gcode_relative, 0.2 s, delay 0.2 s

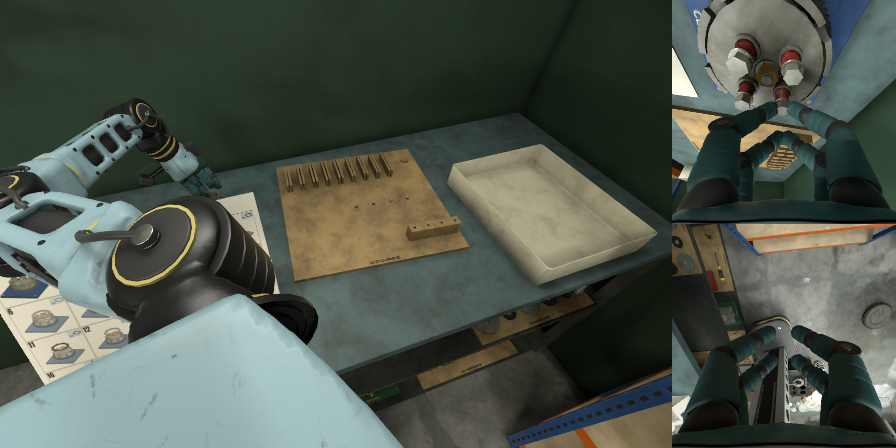R 434 -258 274, 0 0 -100, -30 -95 0, 15, tips 19 -16 131, 19 15 131, -19 16 131, -19 -16 131. L 132 718 120, 38 -1 -92, 5 100 0, 6, tips 19 10 130, 19 -13 130, -19 -6 130, -19 4 130. Base. Head 58 49. Camera 93 69 641, 34 56 -75, 85 -52 0

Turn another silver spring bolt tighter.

T2 G91 G1 X0.0 Y0.0 Z0.0 A0.0 B0.0 C0.0 S0.0
